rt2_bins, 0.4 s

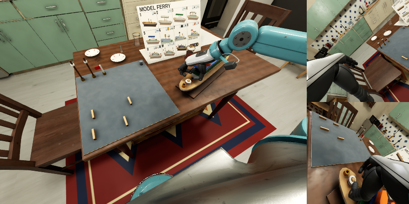R 473 -345 97, -1 -1 -100, 80 60 -1, 19, tips 17 23 106, 17 70 108, 6 44 74. L 417 380 400, 0 0 -100, -100 0 0, 96, tips 15 12 123, 21 -106 124, 4 -106 125. Base. Head -26 54. Camera 203 -31 439, 52 -25 -81, -43 -90 0

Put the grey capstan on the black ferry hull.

0 128 128 129 128 128 128 192 128 124 134 128 135 136 127 128 137 128 128 128 128 128 128 0 128 128 128 128 128 128 128 128 128 128 128 128 128 128
